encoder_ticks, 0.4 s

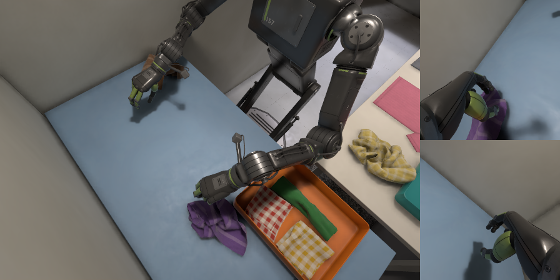R joints 22 37 -34 108 6 -56 41, 559 -204 97, 39 0 -92, 92 9 38, 46, tips 15 16 124, 24 77 126, 6 77 125, -10 41 66, -21 39 59. L joints 35 26 -19 87 41 -74 -10, 583 222 95, 3 -1 -100, -90 44 -3, 35, tips 15 -22 124, 24 -72 125, 6 -72 125, -10 -40 66, -22 -39 59. Torso joints 440. Base. Camera 745 349 830, -34 -32 -88, -76 65 5
2302,2464,1661,3278,2119,1416,2512,46,15,16,124,24,77,126,6,77,125,-10,41,66,-21,39,59,2442,2344,1836,3032,2514,1209,1938,35,15,-22,124,24,-72,125,6,-72,125,-10,-40,66,-22,-39,59,440,0,0,2048

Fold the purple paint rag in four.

2302,2464,1661,3278,2120,1416,2512,46,15,16,124,24,77,126,6,77,125,-10,41,66,-21,39,59,2448,2335,1827,3003,2522,1226,1911,36,15,-22,124,24,-73,125,6,-72,125,-10,-40,67,-21,-39,59,440,0,0,2048
